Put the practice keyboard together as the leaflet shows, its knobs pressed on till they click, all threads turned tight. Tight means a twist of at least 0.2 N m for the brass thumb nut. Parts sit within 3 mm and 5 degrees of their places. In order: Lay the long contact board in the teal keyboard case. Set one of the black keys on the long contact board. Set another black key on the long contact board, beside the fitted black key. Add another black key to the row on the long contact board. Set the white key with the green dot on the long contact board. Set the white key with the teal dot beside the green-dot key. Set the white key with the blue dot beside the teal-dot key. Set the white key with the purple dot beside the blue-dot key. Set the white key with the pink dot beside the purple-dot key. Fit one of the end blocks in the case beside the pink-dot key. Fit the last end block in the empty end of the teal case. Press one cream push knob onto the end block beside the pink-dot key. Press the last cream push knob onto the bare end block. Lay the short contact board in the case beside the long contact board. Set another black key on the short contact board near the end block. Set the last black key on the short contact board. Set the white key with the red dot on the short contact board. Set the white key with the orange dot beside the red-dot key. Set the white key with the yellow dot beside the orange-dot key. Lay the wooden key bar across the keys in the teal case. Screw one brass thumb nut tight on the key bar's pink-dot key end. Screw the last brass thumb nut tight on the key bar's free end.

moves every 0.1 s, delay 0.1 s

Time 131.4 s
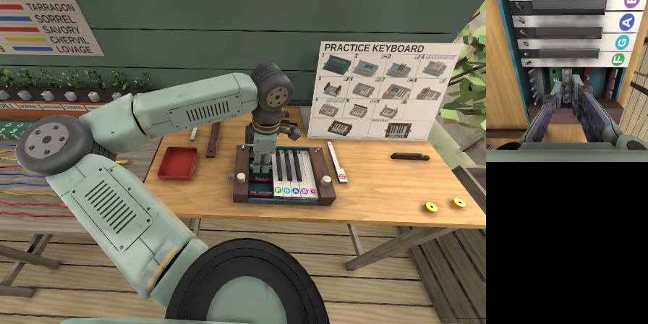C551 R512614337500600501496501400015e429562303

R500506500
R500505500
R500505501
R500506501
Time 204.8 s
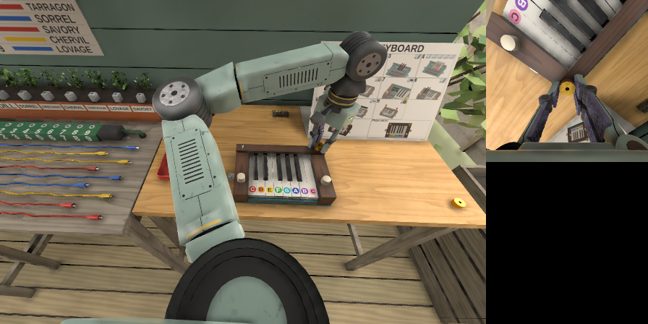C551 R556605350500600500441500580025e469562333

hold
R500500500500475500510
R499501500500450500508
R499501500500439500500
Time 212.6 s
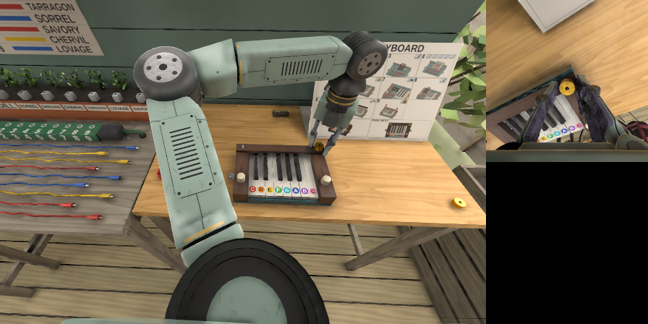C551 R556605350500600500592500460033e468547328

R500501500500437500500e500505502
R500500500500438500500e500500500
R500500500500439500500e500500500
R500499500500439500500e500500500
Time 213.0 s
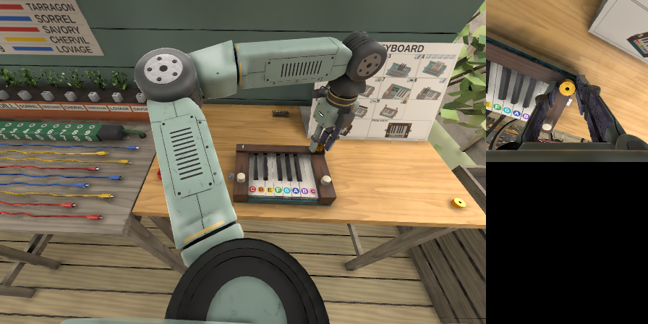C551 R556605350500600500588500547033e468548329

R500500499500447500467
R500500500500488500500
R500500500500533500500
R500501500500557500500e500520507
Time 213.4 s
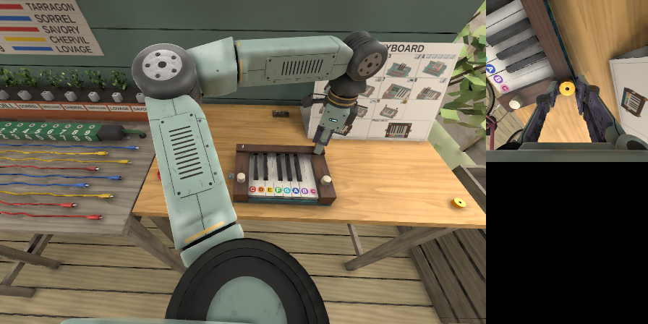C551 R556605350500600500545500589028e468546328

R500501500500563500500
R500501500500564500500
R500500500500563500500
R500500500500562500500
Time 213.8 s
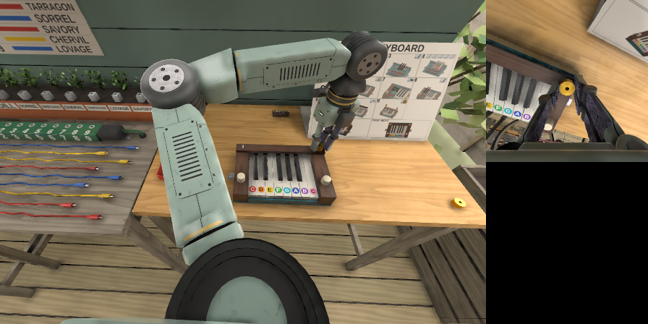C551 R556605350500600500593500536025e468554331

R500500499500563500500
R500500499500563500500e501502501
R500500499500562501500
R500500499500563501500
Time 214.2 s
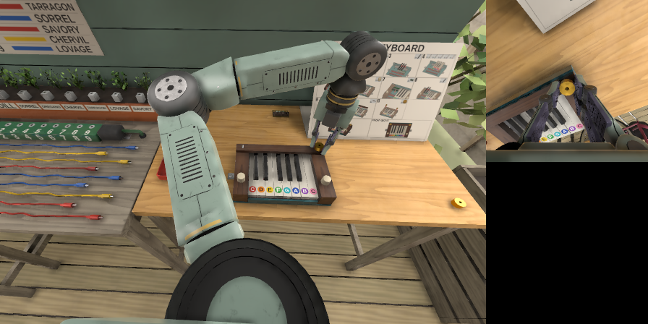C551 R556605350500600500580500440025e469558332

R500500499500562500500e499497499
R499500499500563500500
R499500499500562500500e500501500
R499500500500562501500e500497499
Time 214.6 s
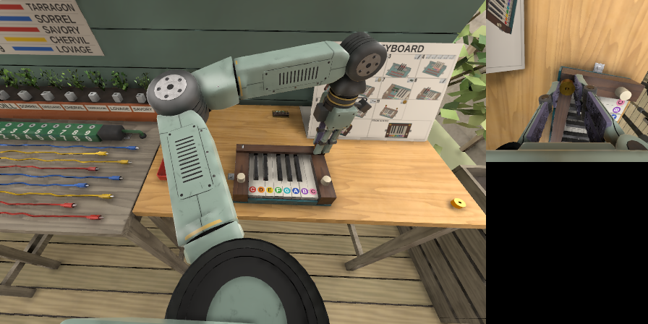C551 R556605350500600500502500400025e468559332

R499500499500562501500
R499500500500563501500e502505502
R499500500500562500500e499497499
R499500500500562500500
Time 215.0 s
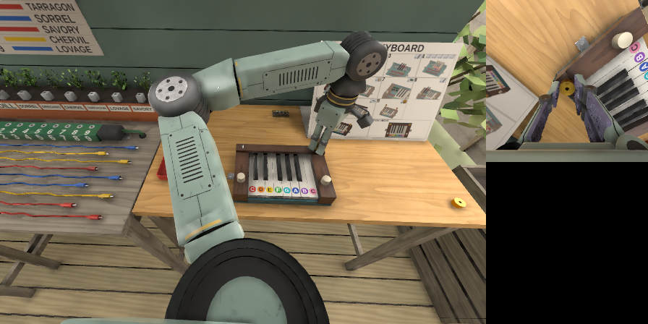C551 R556605350500600500423500436025e469560332

R499500500500562501500e500500500
R499500500500561501500e500495499
R499500500500562500500
R499500500500561500500
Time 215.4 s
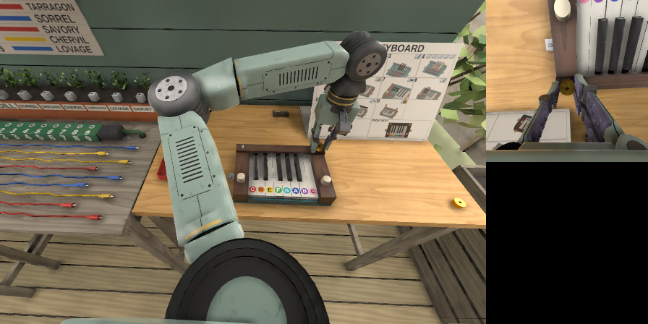C551 R556605350500600500400500510025e469558332

R499500500500558501500
R500500500500538500500
R500500500500515500500
hold
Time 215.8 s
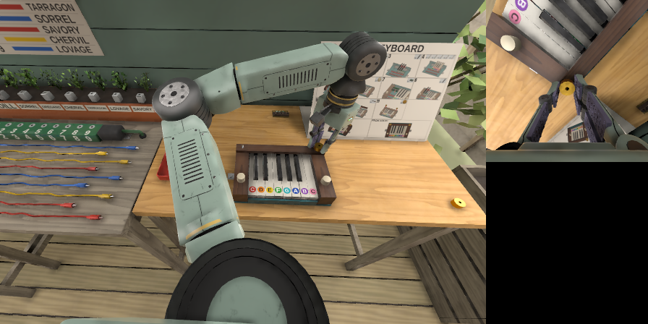C551 R556605350500600500443500582025e469563333

hold
R499500500500475500510
R499501500500450500508
R500501500500439500500
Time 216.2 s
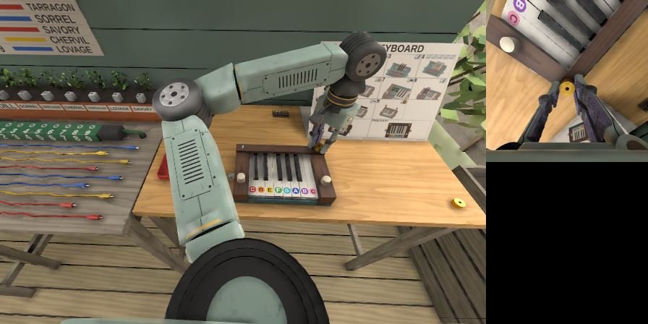C551 R556605350500600500435500576027e469562333

R501501500500438500500
R500500500500438500500
R500500500500438500500
R500500500500437500500e499479493
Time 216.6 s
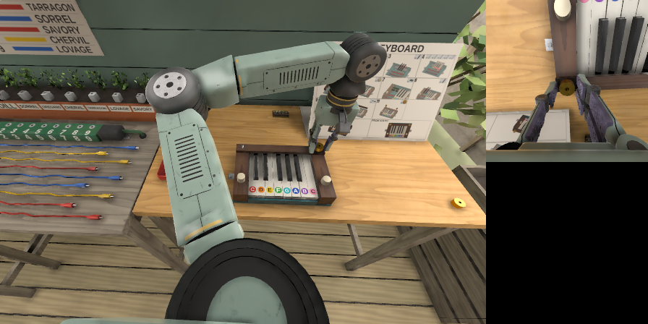C551 R556605350500600500400500498033e468556332

R500500500500437500500
R500499500500437500500
R500499500500438500500e499495498
R500500500500439500500e499499500
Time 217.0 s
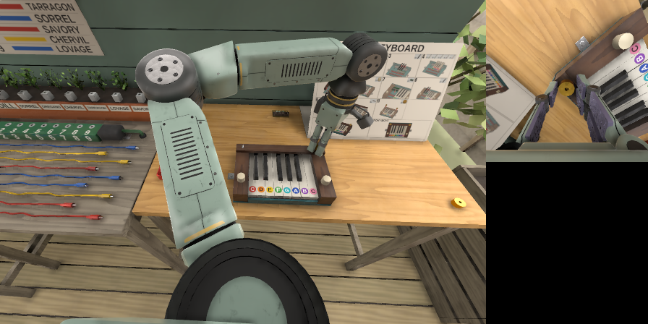C551 R556605350500600500432500426033e469547329

R500501500500438499500e499503501
R500500500501438500500e499500500
R500500500500438500500e500499499
R500500500500438500500e500500500
